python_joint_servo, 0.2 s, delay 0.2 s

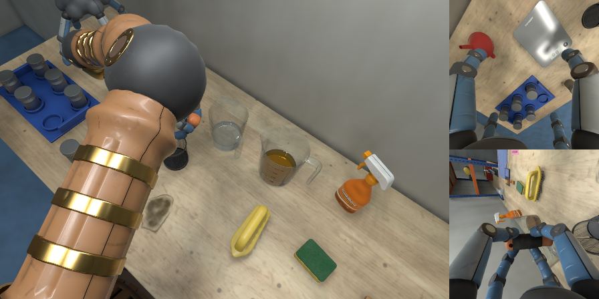R joints -18 106 -128 81 94 -114 25, 635 47 237, 27 -83 -50, 58 55 -60, 39, tips 0 -28 178, 31 0 178, 0 30 178, -29 0 179. L joints 65 85 -80 99 86 -100 123, 676 440 245, 0 0 -100, 0 -100 0, 195, tips 0 110 179, 110 0 179, 0 -110 179, -110 0 179. Torso joints 412. Camera 358 -271 823, 41 30 -86, 64 -77 4
right.servo_j([-0.307, 1.848, -2.230, 1.406, 1.643, -1.989, 0.441])
right.gripper.move(0.039)
right.move_thumb(0.000, -0.028, 0.178)
right.move_index(0.031, 0.000, 0.178)
right.move_middle(0.000, 0.030, 0.178)
right.move_ring(-0.029, 0.000, 0.179)
left.servo_j([1.126, 1.486, -1.398, 1.725, 1.508, -1.754, 2.155])
left.gripper.move(0.195)
left.move_thumb(0.000, 0.110, 0.179)
left.move_index(0.110, 0.000, 0.179)
left.move_middle(0.000, -0.110, 0.179)
left.move_ring(-0.110, 0.000, 0.179)
torso.move(0.412)

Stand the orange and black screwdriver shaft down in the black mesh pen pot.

right.servo_j([-0.346, 1.755, -2.263, 1.341, 1.614, -1.931, 0.460])
right.gripper.move(0.024)
right.move_thumb(0.000, -0.009, 0.168)
right.move_index(0.000, 0.005, 0.160)
right.move_middle(0.004, -0.001, 0.160)
right.move_ring(0.002, -0.004, 0.160)
left.servo_j([1.126, 1.485, -1.399, 1.726, 1.507, -1.753, 2.156])
torso.move(0.414)
